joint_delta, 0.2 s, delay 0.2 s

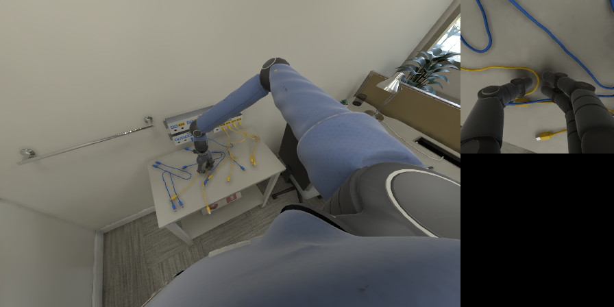R joints 85 27 -125 94 -52 -7 -141, 715 -154 22, -1 1 -100, 45 -89 -1, 16, tips 0 -20 176, 15 18 178, -15 18 178. Torso joints 883. Base. Head -27 51. Camera 125 -40 913, 56 -28 -78, -45 -89 0

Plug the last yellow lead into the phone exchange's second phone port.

R498500499499501499500486t500509497i500494498m500494498 B500500500
